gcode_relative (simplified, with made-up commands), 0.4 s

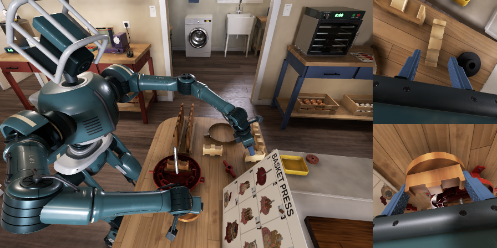R 516 -118 866, -10 42 -90, -97 -26 -1, 94. L 689 246 877, 36 20 -91, 47 -88 -1, 52. Base. Camera 665 -440 1504, -31 73 -61, 93 38 -2

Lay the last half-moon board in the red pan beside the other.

T1 G91 G1 X-57.0 Y62.7 Z34.9 A-0.1 B0.4 C0.4 S82.0
